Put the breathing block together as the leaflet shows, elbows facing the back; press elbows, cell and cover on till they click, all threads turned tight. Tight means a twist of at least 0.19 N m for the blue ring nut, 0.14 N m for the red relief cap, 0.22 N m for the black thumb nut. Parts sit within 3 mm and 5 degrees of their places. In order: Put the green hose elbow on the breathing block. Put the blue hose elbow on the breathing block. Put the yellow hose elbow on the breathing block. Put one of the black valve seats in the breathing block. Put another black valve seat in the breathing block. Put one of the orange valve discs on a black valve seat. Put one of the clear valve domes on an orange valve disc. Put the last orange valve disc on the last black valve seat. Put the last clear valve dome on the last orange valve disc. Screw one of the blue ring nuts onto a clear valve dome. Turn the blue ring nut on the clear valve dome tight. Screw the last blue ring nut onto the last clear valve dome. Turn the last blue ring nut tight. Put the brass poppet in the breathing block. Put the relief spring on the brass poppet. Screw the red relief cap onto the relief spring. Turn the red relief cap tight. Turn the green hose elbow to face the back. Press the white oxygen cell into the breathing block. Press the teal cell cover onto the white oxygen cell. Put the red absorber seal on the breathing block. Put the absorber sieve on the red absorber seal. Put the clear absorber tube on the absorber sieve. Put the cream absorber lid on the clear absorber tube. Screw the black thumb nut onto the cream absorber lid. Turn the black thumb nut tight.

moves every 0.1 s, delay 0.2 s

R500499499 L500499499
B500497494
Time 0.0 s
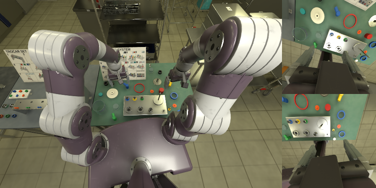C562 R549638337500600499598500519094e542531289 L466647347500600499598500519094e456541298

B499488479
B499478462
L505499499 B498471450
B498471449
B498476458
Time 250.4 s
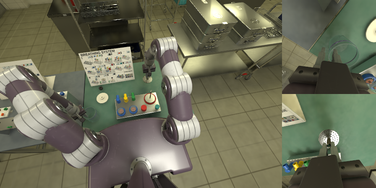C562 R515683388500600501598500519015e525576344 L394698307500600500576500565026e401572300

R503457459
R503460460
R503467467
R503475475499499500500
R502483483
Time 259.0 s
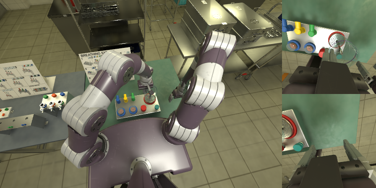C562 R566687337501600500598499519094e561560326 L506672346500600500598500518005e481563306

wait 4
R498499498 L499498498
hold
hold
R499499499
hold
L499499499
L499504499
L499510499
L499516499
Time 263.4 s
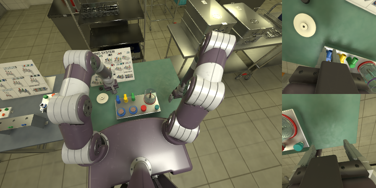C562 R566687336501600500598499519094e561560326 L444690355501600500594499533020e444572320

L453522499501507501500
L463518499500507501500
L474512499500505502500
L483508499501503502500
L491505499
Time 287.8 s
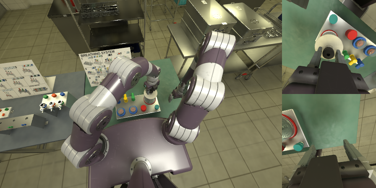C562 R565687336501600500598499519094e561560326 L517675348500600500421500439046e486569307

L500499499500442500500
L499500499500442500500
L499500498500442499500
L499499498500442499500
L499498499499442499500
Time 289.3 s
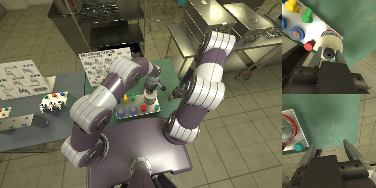C562 R565687336501600500598499519094e561560326 L518675348500600499573500568046e487570307

L499498499500442500500
L499499499500445500500
L499499499500457500500
L499499499500471500500
L499499499500485500500
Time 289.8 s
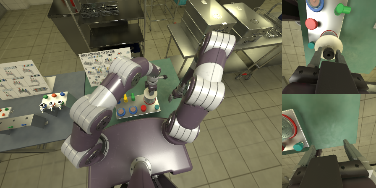C562 R565687336501600500598499519094e561560326 L517675348500600500479500598046e486569307

hold
hold
L500499498500500499479
hold
hold
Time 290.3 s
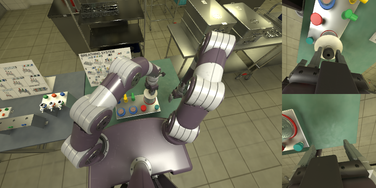C562 R565687336501600500598499519094e561560326 L517675348500600500461500592043e486570307

L499499499
hold
L499499499500502500490
L499499499500509500500
L499499499501518500500
L499499499501533500500
L499499499501546500500
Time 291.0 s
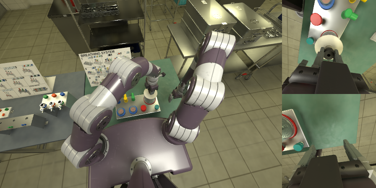C562 R565687337501600500598499519094e561560326 L517675348500600500466501594032e486569307

L499499499501552500500
L499499499501554500500
L499499498501555500500
L499499498501555500500
L499499498501555500500
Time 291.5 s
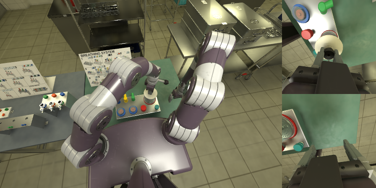C562 R565687336501600500598499519094e561560326 L517675348500600499544501590032e486570307

L499500498501555500500
L499500498501555499500
L498500498501555499500
L498500498501555499500
L498500498501554499500
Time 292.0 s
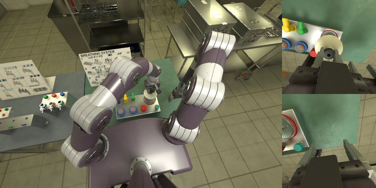C562 R565687336501600500598499519094e561560326 L517675348500600499600500510032e486570307

L498500498501554499500
L498500498501555499500
L498500498501555500500
L497500498501555500500
L497500498501555500500
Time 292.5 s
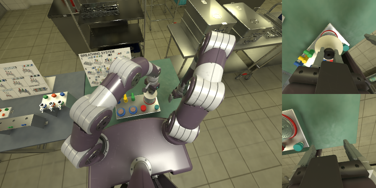C562 R565687336501600500598500519094e560560326 L517675348500600499561500421032e486570307

L497500499501554500500
L497500499501554500500
L497500499501555500500
L497500499501555500500
L498500499501555499500
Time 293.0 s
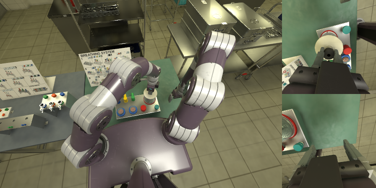C562 R565687336500600500598500519094e560560326 L517675348500600499466499406032e486570308

L498500499501555499500
L498500500501555499500
L498500500501554499500
L498500500501551499500
L498500500501539499500
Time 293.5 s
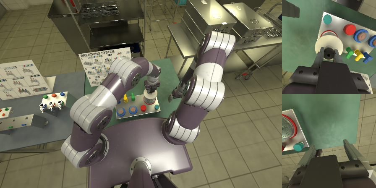C562 R565687337501600500598500519094e560560326 L517675348500600499402499480032e486570308

L498500500501526499500
L498500500501514499500
hold
hold
L499499499500500500500
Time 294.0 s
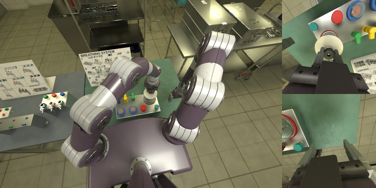C562 R565687337501600500598500519094e560560326 L517675348499600499409500541032e486570308

hold
hold
hold
L499499499500499499514
L499499500501499499500
hold
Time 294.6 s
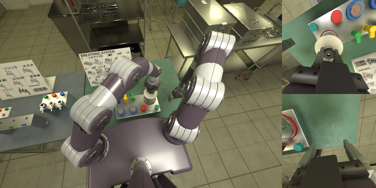C562 R565687337501600500598499519094e561560326 L517675348499600499409500542032e487570308

L499499499500498500500
L499499498500490500500
L499500499500479500500
L499500499500463499500
L499499499500450499500
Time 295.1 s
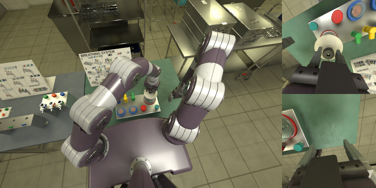C562 R565687336501600500598499519094e561560326 L517675348500600500407500536046e486570307

L499499498500444500500
L499499498499442500500
L499499498499442500500
L499499499500442500500
L499499499500442500500
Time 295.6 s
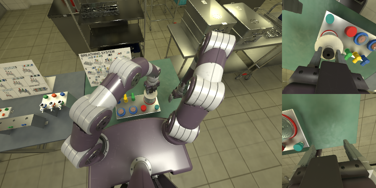C562 R565687336501600500598499519094e561560326 L517675348500600500413500451046e486570307

L499499498499442500500
L499499498499442500500
L499499499500442500500
L500499499500441499500
L500499498500441499500
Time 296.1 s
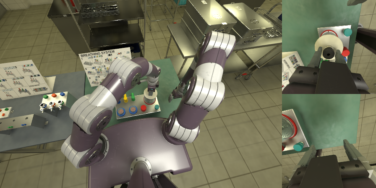C562 R565687336501600500598499519094e561560326 L517675348500600499502499400046e486570307

L499499498499442500500
L499499499499442500500
L499499499500442500500
L500499499500442499500
L500499499500442499500
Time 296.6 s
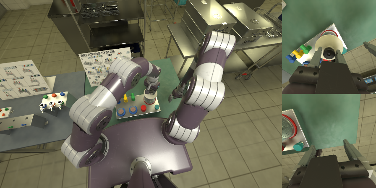C562 R565687336501600500598499519094e561560326 L517675348500600500589500454046e486570307

L499499499499442500500
L499499499499442500500
L500499499500442499500
L500499499500442499500
L499499499500442500500
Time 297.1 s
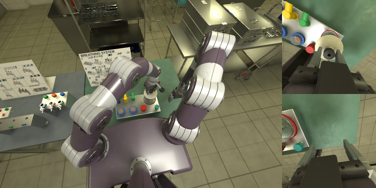C562 R565687336501600500598499519094e561560326 L517675348500600499583500556046e486570307

L499499499500442500500
L499499499500445500500
L499499499500456500500
L499499499500470500500
L500499499500485500500
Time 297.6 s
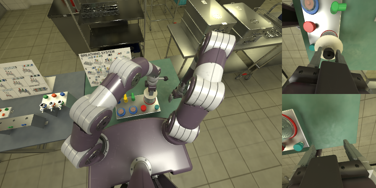C562 R565687336501600500598499519094e561560326 L517675348500600500492500600046e486570307

hold
hold
hold
L499499498500500499479
hold
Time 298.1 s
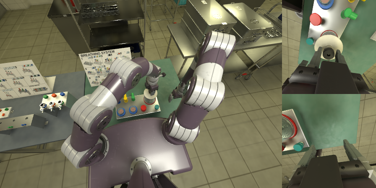C562 R565687336501600500598499519094e561560326 L518675348500600500464500593046e487570307

hold
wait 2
L499499499500502500490
L499499499501510500500
L499499499501521500500
L499499499501537500500
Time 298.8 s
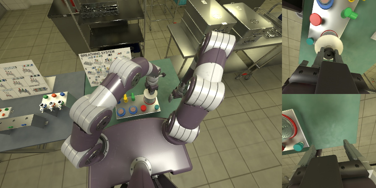C562 R565687336501600500598499519094e561560326 L518675348500600500467501594032e486570307

L499499499501550500500
L499499499501556500500
L499499499501558500500
L499499499501558500500
L498499499502558500500
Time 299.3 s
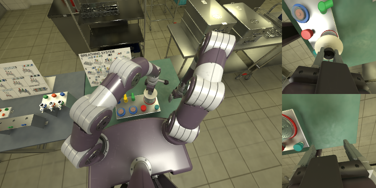C562 R565687336501600500598499519094e561560326 L518675348500600499545501589032e486570307

L498499499502558500500
L498499499502559500500
L498499498501559499500
L498499498501558499500
L498499498501558499500
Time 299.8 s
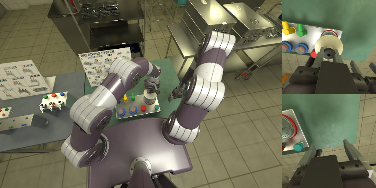C562 R565687336501600500598500519094e560560326 L517675348500600499600500503032e486570307

L498500499501558499500
L498500499501558499500
L498500499501558499500
L498500499501559500500
L498500499501559500500
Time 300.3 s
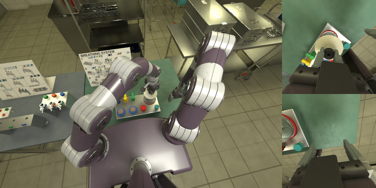C562 R565687337501600500598500519094e560560326 L517675348500600499550499414032e486570308

L498500499501558500500
L498500499501558500500
L498500499501558499500
L498500499501558499500
L498500499501559499500
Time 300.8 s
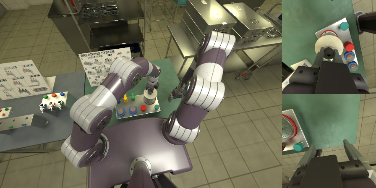C562 R565687337501600500598500519094e560560326 L517675348500600499447499415032e486570308

L498500499501559499500
L498500499501558499500
L498500499501555499500
L499500499501543499500
L499500499501529499500
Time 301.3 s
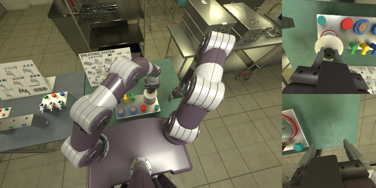C562 R565687337501600500598500519094e560560326 L517675348499600499400500505032e486570308

L499499499501515499500
hold
L498499499501501499500
hold
hold
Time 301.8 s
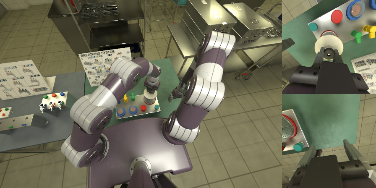C562 R565687337501600500598500519094e561560326 L517675348499600499409500541032e486570308

L498499499501500499514
hold
hold
L500499499501498499500
L500499499500489500500
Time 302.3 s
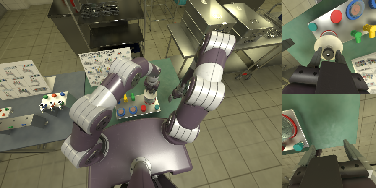C562 R565687337501600500598499519094e561560326 L517675348500600500409500542046e486570307

L500499499500479500500
L500499499500464500500
L499500499500450499500
L499499499500443499500
L499499498499442500500
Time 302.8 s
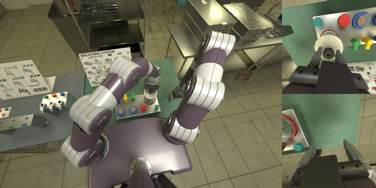C562 R565687336501600500598500519094e561560326 L517675348500600500400500503046e486570307

L499499498499442500500
L499499499500442500500
L499499499500442500500
L499499498499442500500
L499499498499442500500
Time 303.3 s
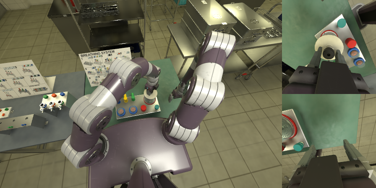C562 R565687336501600500598499519094e561560326 L517675348500600500450500413046e486570307

L499499499500442500500
L499499499500441500500
L500499498500441499500
L500499498500442499500
L499499498499442500500
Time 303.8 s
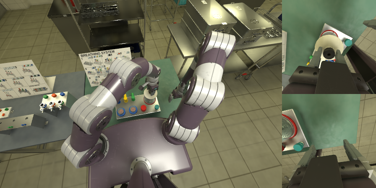C562 R565687336501600500598499519094e561560326 L517675348500600500553500415046e486570307

L499499499499442500500
L500499499500442499500
L500499499500442499500
L499499499499442500500
L499499499499442500500
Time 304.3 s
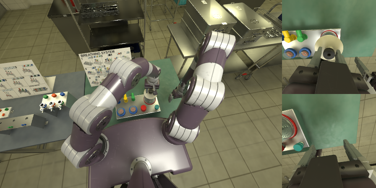C562 R565687336501600500598499519094e561560326 L517675348500600500600500506046e486570307

L499499499500442499500
L499500499500441499500
L499499499500441500500
L500499499500443500500
L500499499500446500500
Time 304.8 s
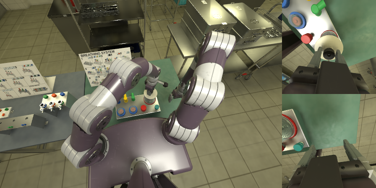C562 R565687336501600500598499519094e561560326 L517675348500600500542500591046e486570307

L499499499500457500500
L499499499500470500500
L499499499500485500500
L499499499500495500500
hold
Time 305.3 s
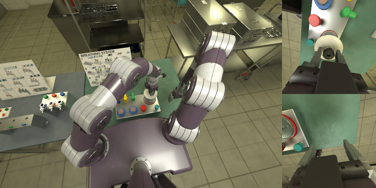C562 R565687336501600500598499519094e561560326 L517675348500600500466500594046e487570307

hold
L499499499500501499479
hold
hold
L499499499501500500500
hold
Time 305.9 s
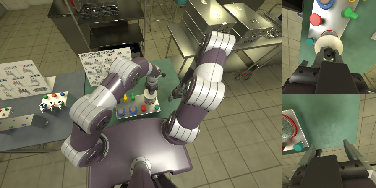C562 R565687337501600500598499519094e561560326 L517675348501600499465501594032e486570308

L499499499500501500500
L499499499501510500490
L499499499501521500500
L499499499501536500500
L499499499501550500500
L499499499501556500500
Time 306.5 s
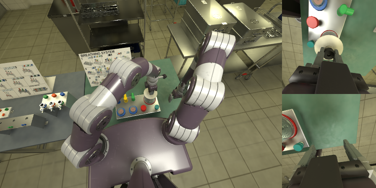C562 R565687336501600500598499519094e561560326 L517675348501600499486501599032e486570307

L499499499501558500500
L499499498502558500500
L499499498502558500500
L499499498502558500500
L499499498501559500500
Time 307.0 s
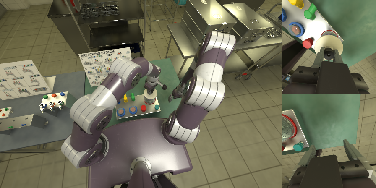C562 R565687336501600500598500519094e561560326 L517675348500600499578501562032e486570307

L499499498501559499500
L498499498501558499500
L498499498501558499500
L498499498501558499500
L498499498501558499500
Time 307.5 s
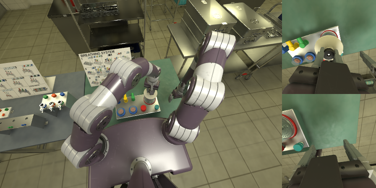C562 R565687336500600500598500519094e560560326 L517675348500600499592500461032e486570307

L498499498501558499500
L498499498501559500500
L498499499501559500500
L498499499501558500500
L498499499501558500500
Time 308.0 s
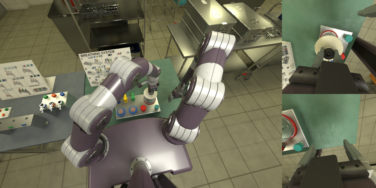C562 R565687336501600500598500519094e560560326 L517675348500600499509499400032e486570307

L498499499501558500500
L498499499501558500500
L498499499501558499500
L498499499501558499500
L498499500501558499500
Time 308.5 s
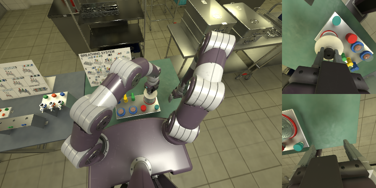C562 R565687336501600500598500519094e560560326 L517675348500600499417499445032e486570308

L498499500501556499500
L499499500501544499500
L499499500501529499500
L499499500501515499500
hold
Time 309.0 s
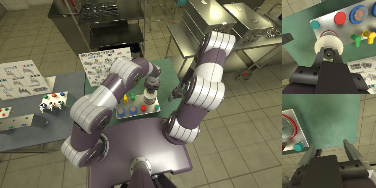C562 R565687337501600500598499519094e560560326 L517675348499600499406500534032e486571308

hold
L499499500501500499514
hold
hold
L499500498500497499500
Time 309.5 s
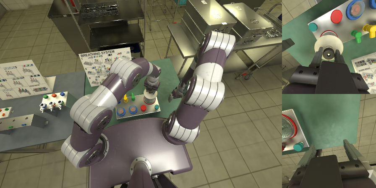C562 R565687337501600500598499519094e561560326 L517675349499600499409500542046e487571308

L499499498500489499500
L499499498500479500500
L499499499500464500500
L500499499500450500500
L499499499500444500500
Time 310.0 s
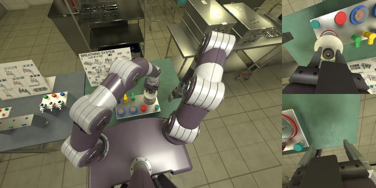C562 R565687336501600500598499519094e561560326 L517676348500600499402500521046e486570308

L499499499500442500500
L499499499500442500500
L499499498500442499500
L499499498500442499500
L499499499499441500500
